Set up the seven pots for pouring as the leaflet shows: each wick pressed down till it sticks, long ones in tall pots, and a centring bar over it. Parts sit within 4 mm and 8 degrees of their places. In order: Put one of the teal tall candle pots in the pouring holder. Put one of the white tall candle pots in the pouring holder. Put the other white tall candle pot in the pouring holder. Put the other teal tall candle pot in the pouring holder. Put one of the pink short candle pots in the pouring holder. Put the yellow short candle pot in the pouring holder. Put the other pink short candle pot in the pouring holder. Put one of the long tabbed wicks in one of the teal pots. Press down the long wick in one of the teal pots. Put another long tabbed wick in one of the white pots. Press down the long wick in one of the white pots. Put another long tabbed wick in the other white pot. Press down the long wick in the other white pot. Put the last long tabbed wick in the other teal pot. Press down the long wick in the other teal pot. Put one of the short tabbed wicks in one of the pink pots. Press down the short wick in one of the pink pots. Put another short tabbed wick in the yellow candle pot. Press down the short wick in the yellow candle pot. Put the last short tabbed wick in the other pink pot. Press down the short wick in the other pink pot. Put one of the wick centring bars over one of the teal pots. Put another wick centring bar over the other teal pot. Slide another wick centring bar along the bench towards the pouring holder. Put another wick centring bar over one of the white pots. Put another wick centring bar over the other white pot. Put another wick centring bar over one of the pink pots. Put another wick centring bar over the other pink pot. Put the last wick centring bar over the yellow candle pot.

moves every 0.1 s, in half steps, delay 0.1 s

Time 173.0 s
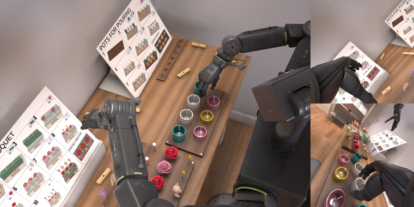C554 R545768463493600494418491444034t512515604i520562606m505562605r492534555l482533550e638713473 L454715382500600500583500445081t513510603i518411604m503410605r489410602l476412586e494672296

R529502606504546496500t500501500i500500499m500499500
R529502608504548496500i500501500
R529500608504548497500t500498500
R529500608502548496500t500499500
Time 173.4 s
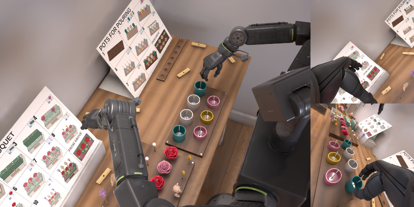C554 R549768482494600497405494468032t513517604i520562605m505561605r492534555l482533550e642711470 L454715382500600500583500445081t513510603i518411604m503410605r489410602l476412586e494672296

R529500608502546496500
R529502608503546495500
R529502608503546495500
R529502608503548495500
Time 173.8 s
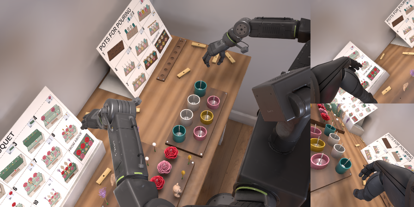C554 R554769500496600499400496495032t513517604i520562605m505561605r492534555l482533550e642710470 L454715382500600500583500445081t513510603i518411604m503410605r489410602l476412586e494672296

R527506607502548496500
R527516607500548496500
R527538603500546496500
R525560598500542496500
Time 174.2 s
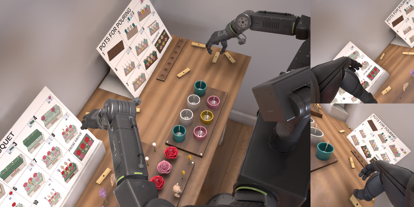C554 R559771519498600499402499522032t513517604i520562605m505561605r492534555l482533550e639710472 L454715382500600500583500445081t513510603i518411604m503410605r489410602l476412586e494672296

R520584577502534496500
R513598554502524496500
R508588529
R505568512503506499500
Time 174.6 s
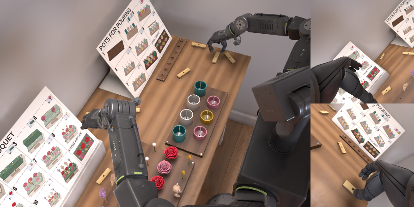C554 R561786530500600499407501537032t513517604i520562605m505561605r492534555l482533550e633714476 L454716383500600500583500445081t513510603i518411604m503410605r489410602l476412586e494672296

R502538501
hold
R499504497
hold
